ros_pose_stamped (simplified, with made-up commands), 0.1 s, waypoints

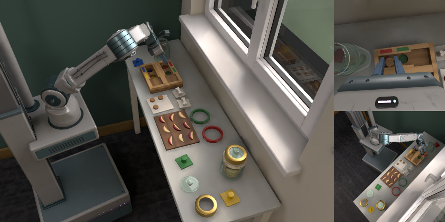R 647 111 82, 45 -10 -89, -19 -98 1, 26. Base. Camera 26 -1118 1079, 32 63 -71, 89 -46 -1
pose: {position: {x: 0.6469, y: 0.1113, z: 0.0817}, orientation: {x: 0.967, y: -0.094, z: 0.236, w: 0.027}}
gripper: {position: 0.0261}
base: {forward: 0.0000, left: 0.0000, turn_left: 0.000}

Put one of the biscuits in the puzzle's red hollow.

pose: {position: {x: 0.6509, y: 0.1193, z: 0.0680}, orientation: {x: 0.969, y: -0.073, z: 0.236, w: 0.022}}
gripper: {position: 0.0237}
